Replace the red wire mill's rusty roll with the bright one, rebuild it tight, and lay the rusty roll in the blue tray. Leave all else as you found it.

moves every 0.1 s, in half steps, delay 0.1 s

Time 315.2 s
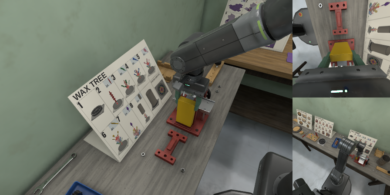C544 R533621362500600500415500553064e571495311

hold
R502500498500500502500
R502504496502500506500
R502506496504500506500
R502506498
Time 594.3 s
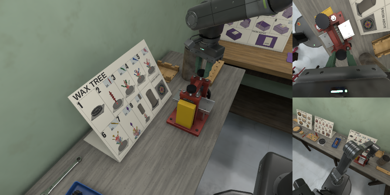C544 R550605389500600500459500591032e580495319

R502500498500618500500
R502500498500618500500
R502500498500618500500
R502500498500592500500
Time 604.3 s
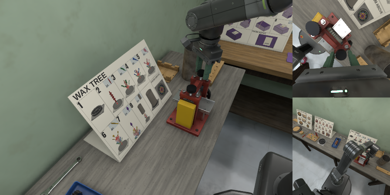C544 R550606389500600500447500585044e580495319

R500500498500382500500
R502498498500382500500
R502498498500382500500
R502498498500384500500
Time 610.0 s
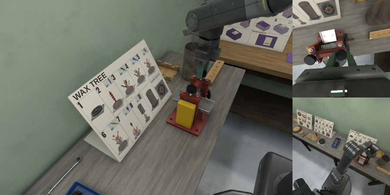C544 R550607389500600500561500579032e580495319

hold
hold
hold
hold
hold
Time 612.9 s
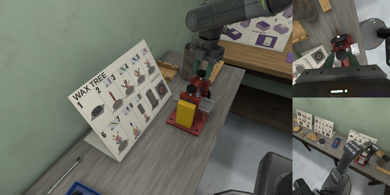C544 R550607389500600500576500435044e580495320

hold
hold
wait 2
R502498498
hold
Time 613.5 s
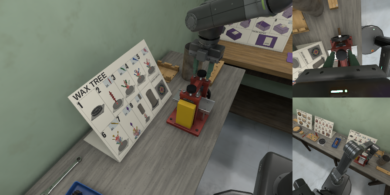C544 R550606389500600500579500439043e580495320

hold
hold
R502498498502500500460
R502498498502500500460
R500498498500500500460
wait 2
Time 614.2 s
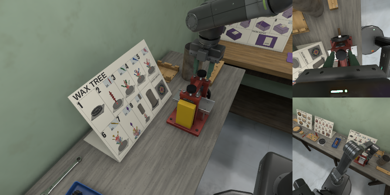C544 R550606389500600500579500439040e580495319

R502500498500500500467
hold
hold
R502500498500526500500
R502500498500572500500
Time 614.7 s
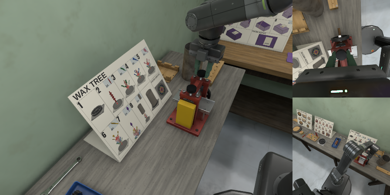C544 R550606389500600500578500437032e580495319

R502500498500606500500
R502500498500616500500
R502500498500618500500
R502500498500618500500
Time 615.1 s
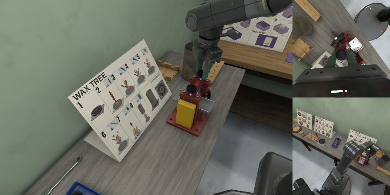C544 R550606389500600500524500403032e580495319

R502500500500618500500
R502500500500618500500
R502500500500618500500
R502500500500618500500
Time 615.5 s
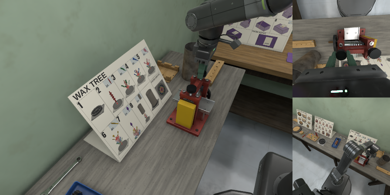C544 R550606389500600500432500426032e580495320

R502500500500618500500
R502500500500618500500
R502500500500618500500
R502500500500620500500
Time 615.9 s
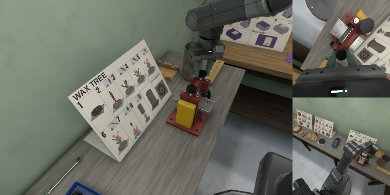C544 R550607389500600499400500494032e580495320

R502500500500620500500
R502500500500618500500
R502500500500606500500
R502500500500588500500
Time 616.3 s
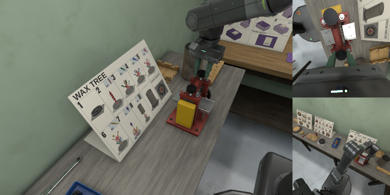C544 R550607389499600500439500579032e580495320

R502500500500576500500
R502498500500572500500
R502498500500558500500
R502498498500532500500
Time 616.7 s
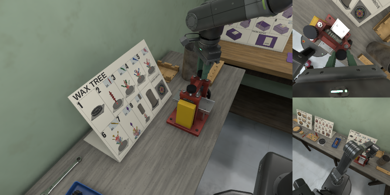C544 R550607389500600500488500599034e580495320

R500500498500512500500
hold
hold
R500500500500504500510
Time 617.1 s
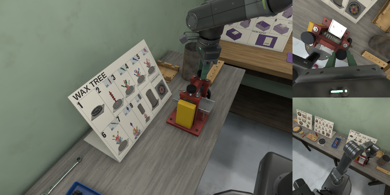C544 R550607389500600500496500600033e580495320

hold
hold
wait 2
R500498498
hold
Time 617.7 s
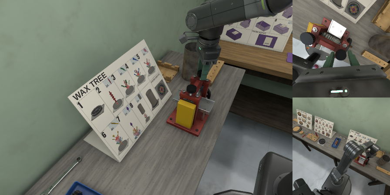C544 R550607390500600499497500600043e580495320

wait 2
R502482498
R502464496500498500540
R507454490500488500540
R515454479500472500540
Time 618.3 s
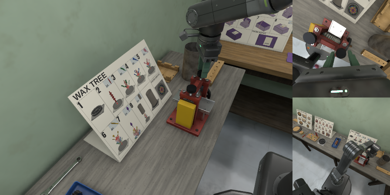C544 R550602389500600499496501600043e582493317

R530458460502442500540
R543462442500416500540
R548468431500402500500
R550474429500398500500
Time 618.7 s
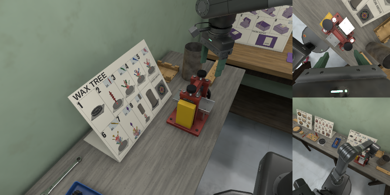C544 R557593380500600500450500587089e591489304

R552478429500396500500
R552478429500396498500
R552480429500396498500
R550484431498396498500
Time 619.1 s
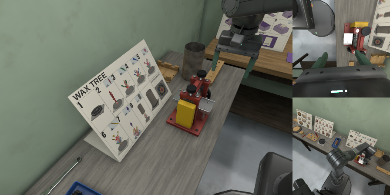C544 R568589365500600501404500527089e603486288

R549486433498398500500
R545488438498406500500
R536490452500426498500
R524494469500450498500
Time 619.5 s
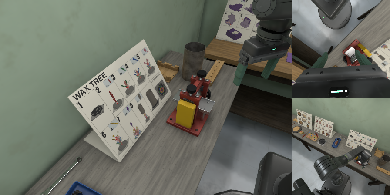C544 R578586351500600500410500457089e612487274

R511498483500476500500
hold
hold
R498500502498500498500
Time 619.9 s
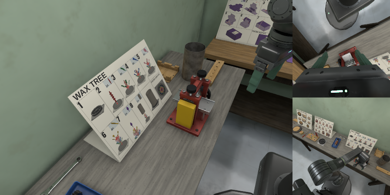C544 R581585348500600501418500443089e614487271

hold
R500500500500500500500
hold
hold
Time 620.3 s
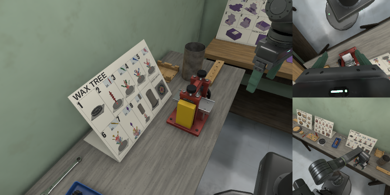C544 R581585348500600500418500443089e614487272

hold
hold
hold
hold
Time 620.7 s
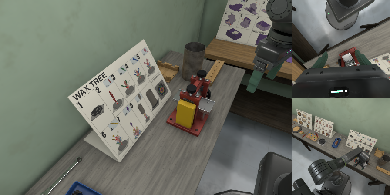C544 R581585348500600500418500443089e614487272

hold
hold
hold
hold
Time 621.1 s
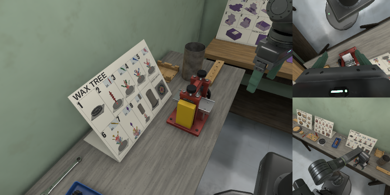C544 R581585348500600500418500443089e614487272

done
